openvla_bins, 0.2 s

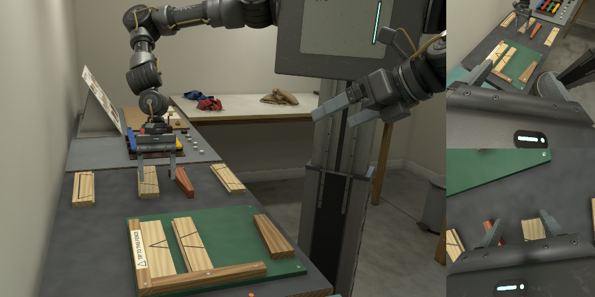R -188 80 1090, 5 100 -1, -97 4 -24, 76. L 206 -55 683, -64 36 68, 74 4 67, 110. Base. Camera 1361, 4 -95 -32

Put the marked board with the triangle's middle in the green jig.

113 121 162 122 130 127 177 128 128 128 128 128 128 255 128 128 128
